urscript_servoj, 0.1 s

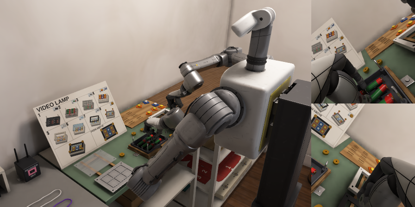R joints 60 61 -65 129 -138 82 -98, 504 -169 118, 0 0 -100, 100 0 0, 0, tips 22 47 87, 19 51 134, 7 47 80, -11 43 71. L joints 28 21 -69 120 -17 -98 75, 508 7 51, 25 1 -97, -97 0 -25, 6, tips 16 -36 134, 17 -69 137, 7 -47 80, -11 -43 72. Torso joints 796. Base. Camera -246 914 830, 56 -70 -45, -78 -63 1
servoj([1.0421, 1.0693, -1.1311, 2.2579, -2.4123, 1.4360, -1.7120]) # right
rq_move(255) # right
set_thumb([0.022, 0.047, 0.087]) # right
set_index([0.019, 0.051, 0.134]) # right
set_middle([0.007, 0.047, 0.080]) # right
set_ring([-0.011, 0.043, 0.071]) # right
servoj([0.4971, 0.3584, -1.2042, 2.0991, -0.2993, -1.7040, 1.3095]) # left
rq_move(241) # left
set_thumb([0.016, -0.036, 0.134]) # left
set_index([0.017, -0.069, 0.137]) # left
set_middle([0.007, -0.047, 0.080]) # left
set_ring([-0.011, -0.043, 0.072]) # left
set_torso([0.796])
set_base([0.000, 0.000, 0.0000])

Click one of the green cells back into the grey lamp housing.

set_thumb([0.023, 0.047, 0.086]) # right
set_index([0.018, 0.052, 0.134]) # right
set_middle([0.006, 0.047, 0.081]) # right
servoj([0.4905, 0.3632, -1.2054, 2.0975, -0.3082, -1.6885, 1.3181]) # left
rq_move(242) # left
set_index([0.017, -0.068, 0.137]) # left
set_ring([-0.011, -0.043, 0.071]) # left
set_base([0.000, 0.000, -0.0001])
